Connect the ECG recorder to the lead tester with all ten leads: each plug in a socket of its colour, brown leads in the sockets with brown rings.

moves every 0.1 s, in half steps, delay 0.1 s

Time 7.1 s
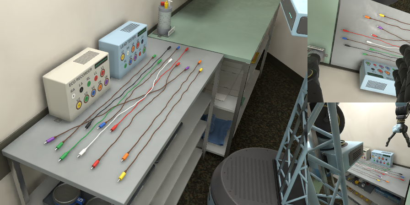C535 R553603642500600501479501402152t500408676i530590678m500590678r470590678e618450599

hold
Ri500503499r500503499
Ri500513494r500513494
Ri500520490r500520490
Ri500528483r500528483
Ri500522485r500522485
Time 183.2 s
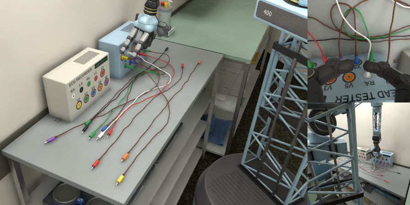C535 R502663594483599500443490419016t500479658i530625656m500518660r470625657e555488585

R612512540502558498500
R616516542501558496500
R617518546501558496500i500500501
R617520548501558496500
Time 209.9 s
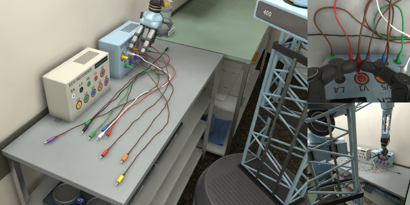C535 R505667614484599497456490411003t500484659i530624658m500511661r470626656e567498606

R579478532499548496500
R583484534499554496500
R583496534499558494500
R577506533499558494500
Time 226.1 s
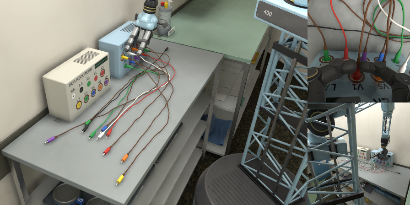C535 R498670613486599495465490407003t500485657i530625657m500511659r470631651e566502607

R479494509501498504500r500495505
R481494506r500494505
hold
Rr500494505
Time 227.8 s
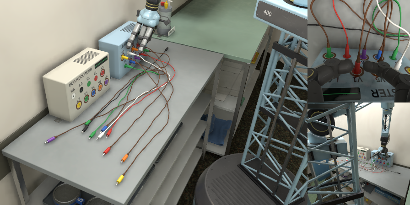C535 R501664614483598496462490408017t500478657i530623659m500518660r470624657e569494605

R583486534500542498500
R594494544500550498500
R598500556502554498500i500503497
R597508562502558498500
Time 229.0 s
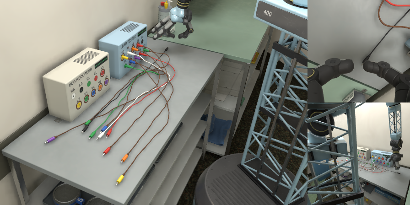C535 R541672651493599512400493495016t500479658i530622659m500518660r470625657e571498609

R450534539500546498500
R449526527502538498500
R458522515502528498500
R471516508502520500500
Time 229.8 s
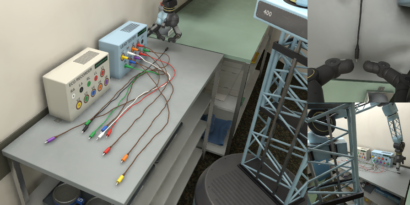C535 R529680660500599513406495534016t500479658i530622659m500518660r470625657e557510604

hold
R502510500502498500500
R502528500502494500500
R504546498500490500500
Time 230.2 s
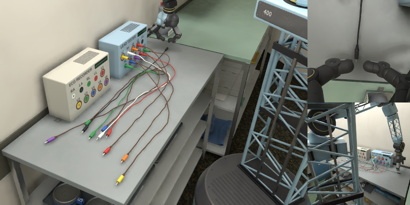C535 R529681660499599514406495533016t500479658i530622659m500518660r470625657e557511604

R504556499500490500500
R502552500500492502500
R499544496500494502500
R500532498
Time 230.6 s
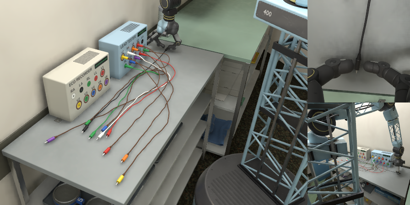C535 R529693660498599513404495526016t500479658i530622659m500518660r470625657e557521608

R502522500
R502512500
hold
R500508500t500499502
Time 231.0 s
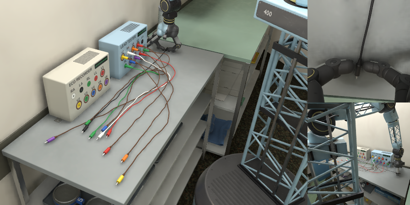C535 R529695659498599513403495526015t500480656i530622659m500518659r470625657e557523609

hold
Rt500499503
Rt500501502i500502498m500497501
Rt500503502m500496501
Rm500496501
Rt500503501i500503497m500495500
Rt500503501m500496500
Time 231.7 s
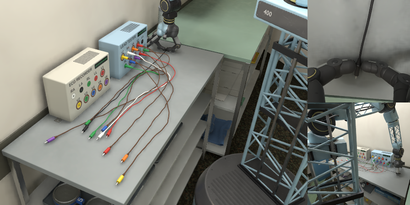C535 R529695660498599513403495526009t500483656i530621660m500514660r470625657e557523609

Rt500501500i500503497m500495498r500499501
Rt500510495i500500499m500482489r500495505
Rt500510494i500498502m500480488r500493506
Rt500511495i500497502r500493506
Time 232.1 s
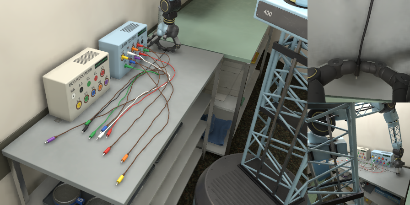C535 R529695660498599513403495526004t500484656i530619662m500511658r470621660e557523609

Rt500512495i500497502m500481489r500493505
Rt500512494i500497503m500480488r500492506
Rt500513493m500479487r500492505
R502506498t500514493i500497502m500478487r500493505
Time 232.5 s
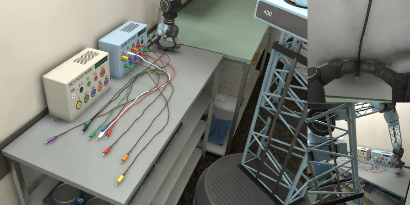C535 R529695660497599513404494526003t500484656i530617664m500511659r470613666e557523609

Rm500478486r500494504
R502504498i500494504m500477486r500494503
R502500498t500515492i500493505m500476485r500496502
R502494498i500492505m500476484r500496502
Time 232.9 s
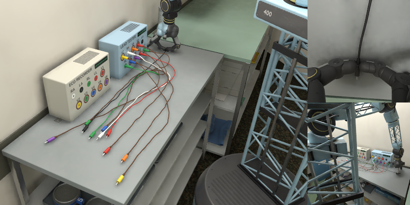C535 R529695660497599513404494526003t500485656i530616664m500511659r470606670e557523609

R502486500t500516490i500492505m500475483r500497502
R502480500i500492505r500497502
R500478500i500492505m500474482
R500482500t500517489i500493504r500498501
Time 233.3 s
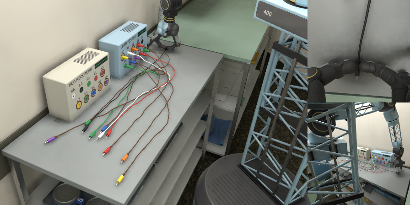C535 R529692659498599513404494526003t500485657i530606670m500511659r470603673e557520608

R500490500m500473481r500498501
hold
Ri500497501m500472480r500498501
Rt500518488m500471479r500498501
Ri500515490r500516490
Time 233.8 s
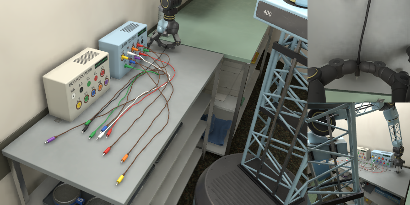C535 R529691659498599513404494526003t500485657i530600674m500511659r470600674e557519608

Ri500521486r500521486
Ri500519487r500521485
Ri500512491r500514489
Ri500507494
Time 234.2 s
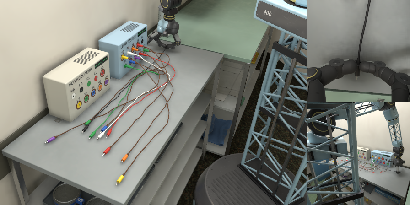C535 R529691659498599513404494526003t500485657i530619661m500511659r470621660e557519608

Ri500506496
hold
hold
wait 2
R512480497500492500500
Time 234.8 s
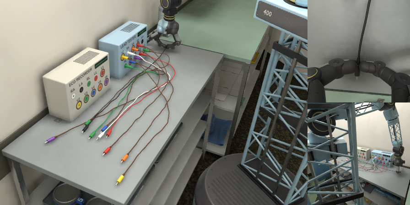C535 R529691659498599513404494526003t500485657i530626655m500511659r470627655e557519608

R523460493500482500500
R539444489500470500500
R548442482500460500500
R547440472500448502500
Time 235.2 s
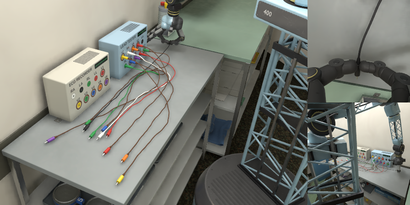C535 R535683658496599513401495511003t500485657i530626655m500511659r470627655e562511609

R537438461498440502500
R520438451498438502500
R499444442498436502500
R469452433498436502500
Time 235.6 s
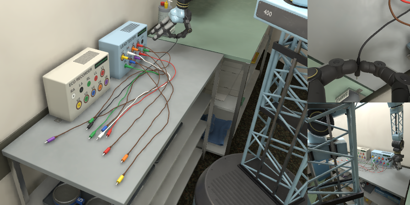C535 R541669647489599510407493464002t500485657i530626655m500511659r470627655e579494612

R448460426496438502500
R429472420496438502500
R421486419496438502500
R422502425496440502500
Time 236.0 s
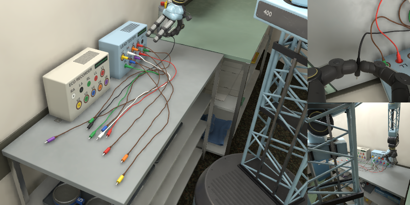C535 R530663634485599504428492431002t500485657i530626655m500511659r470627655e581489610

R429512434496444501500
R443522451498454500500
R453526466498462502500
R467528480498476502500
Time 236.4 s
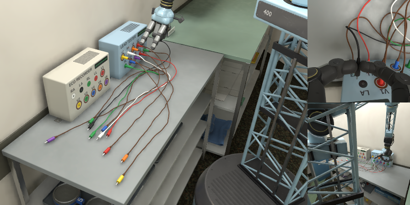C535 R515667621485599496461490408002t500485657i530626655m500511659r470627655e577496612

R477522495498486502500
R488514498
hold
hold
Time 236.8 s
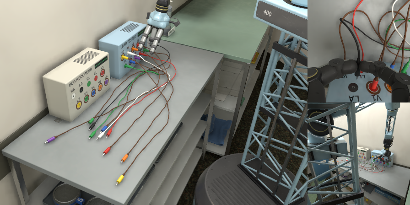C535 R512670620485599494467489406002t500485657i530626655m500511659r470627655e576501614

hold
hold
hold
R487500508499508494500
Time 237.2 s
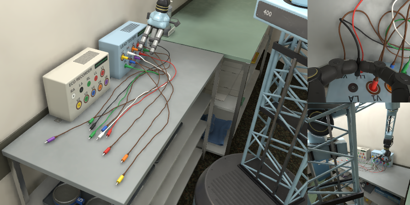C535 R512670620485599494467489406002t500485657i530626655m500511659r470627655e576501614

R472500518497514488500
R464500519
R472500516
R481500508500502502500
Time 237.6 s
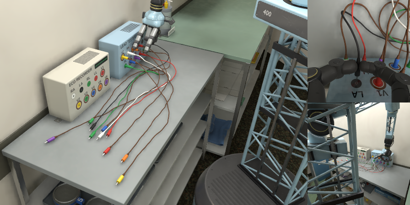C535 R507670623490599493461490409002t500485657i530626655m500511659r470627655e574503614

R483500506502500504500
R483500506503496506500
R483496508503494508500
R487496506503496506500
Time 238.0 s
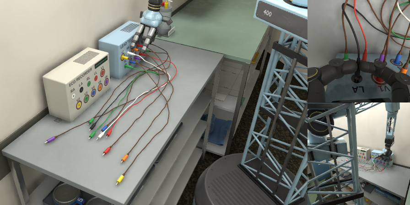C535 R504670624487599494462490408002t500485657i530626655m500511659r470626655e573505614

R488496503r500500499
Rr500502498
R492496503r500500499
Rr500501499
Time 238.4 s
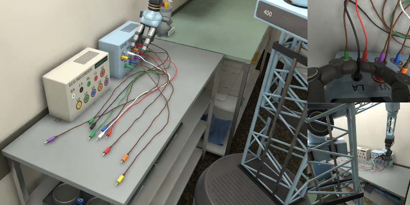C535 R504670625486599495464490407002t500485657i530626655m500511659r470627655e573505614

Rr500501499
R490496503500500502500
R486492504501496504500
R480490505503494506500
